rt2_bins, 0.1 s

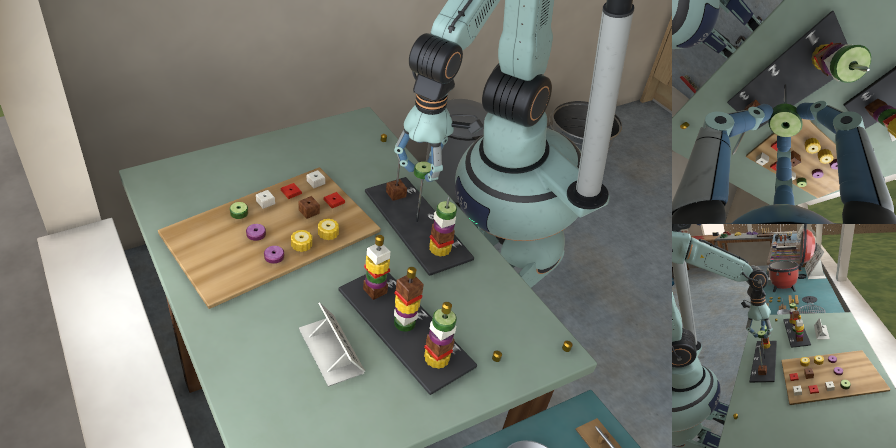R 270 116 161, -3 0 -100, 92 38 -2, 33, tips 0 -23 146, 22 12 146, -22 13 146. Base. Camera 927 1045 1054, -32 -65 -69, -90 43 2

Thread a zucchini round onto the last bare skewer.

0 128 128 115 128 128 128 222 128 128 128 128 128 128 128 128 128 128 128 128
